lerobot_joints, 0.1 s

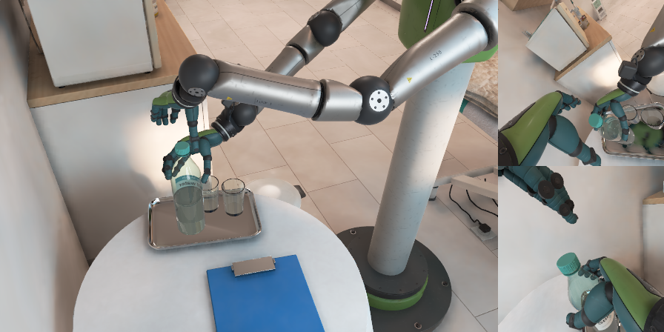R joints 58 -19 -75 17 -16 -10 146, 729 216 193, 29 81 -52, 94 -33 0, 75, tips 13 0 123, 23 86 126, 5 93 125, -11 95 122, -27 90 109. L joints 62 20 -24 49 64 -82 -59, 724 227 328, 9 -1 -100, -44 90 -5, 96, tips 17 13 123, 21 -104 125, 4 -106 126, -12 -107 122, -27 -100 104. Camera 674 1051 896, -9 -77 -64, -99 13 -1
{"right_j1.pos": 57.7, "right_j2.pos": -19.2, "right_j3.pos": -75.3, "right_j4.pos": 17.5, "right_j5.pos": -15.9, "right_j6.pos": -9.7, "right_j7.pos": 145.7, "right_grip.pos": 79, "right_thumb_x.pos": 12.5, "right_thumb_y.pos": -0.4, "right_thumb_z.pos": 123.4, "right_index_x.pos": 23.1, "right_index_y.pos": 86.5, "right_index_z.pos": 125.5, "right_middle_x.pos": 5.1, "right_middle_y.pos": 93.4, "right_middle_z.pos": 125.1, "right_ring_x.pos": -11.4, "right_ring_y.pos": 95.1, "right_ring_z.pos": 121.6, "right_little_x.pos": -26.8, "right_little_y.pos": 90.1, "right_little_z.pos": 108.5, "left_j1.pos": 62.5, "left_j2.pos": 20.1, "left_j3.pos": -23.5, "left_j4.pos": 48.6, "left_j5.pos": 63.6, "left_j6.pos": -81.9, "left_j7.pos": -59.5, "left_grip.pos": 100, "left_thumb_x.pos": 16.6, "left_thumb_y.pos": 12.8, "left_thumb_z.pos": 122.9, "left_index_x.pos": 21.1, "left_index_y.pos": -104.2, "left_index_z.pos": 124.7, "left_middle_x.pos": 3.8, "left_middle_y.pos": -106.1, "left_middle_z.pos": 125.6, "left_ring_x.pos": -12.5, "left_ring_y.pos": -106.8, "left_ring_z.pos": 121.7, "left_little_x.pos": -27.0, "left_little_y.pos": -100.2, "left_little_z.pos": 104.5}

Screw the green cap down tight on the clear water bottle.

{"right_j1.pos": 57.7, "right_j2.pos": -19.2, "right_j3.pos": -75.4, "right_j4.pos": 17.6, "right_j5.pos": -15.6, "right_j6.pos": -9.8, "right_j7.pos": 145.6, "right_grip.pos": 100, "right_thumb_x.pos": 14.5, "right_thumb_y.pos": -10.6, "right_thumb_z.pos": 123.0, "right_index_x.pos": 21.1, "right_index_y.pos": 107.1, "right_index_z.pos": 123.4, "right_middle_x.pos": 4.0, "right_middle_y.pos": 106.5, "right_middle_z.pos": 125.1, "right_ring_x.pos": -12.5, "right_ring_y.pos": 106.6, "right_ring_z.pos": 121.6, "right_little_x.pos": -27.8, "right_little_y.pos": 103.2, "right_little_z.pos": 102.5, "left_j1.pos": 56.5, "left_j2.pos": 24.8, "left_j3.pos": -20.8, "left_j4.pos": 60.8, "left_j5.pos": 62.0, "left_j6.pos": -78.5, "left_j7.pos": -51.3, "left_grip.pos": 100, "left_thumb_x.pos": 15.1, "left_thumb_y.pos": 12.2, "left_thumb_z.pos": 123.1, "left_index_x.pos": 21.0, "left_index_y.pos": -105.9, "left_index_z.pos": 124.5, "left_middle_x.pos": 3.8, "left_middle_y.pos": -106.6, "left_middle_z.pos": 125.5, "left_ring_x.pos": -12.4, "left_ring_y.pos": -107.2, "left_ring_z.pos": 121.8, "left_little_x.pos": -27.7, "left_little_y.pos": -103.7, "left_little_z.pos": 102.4}
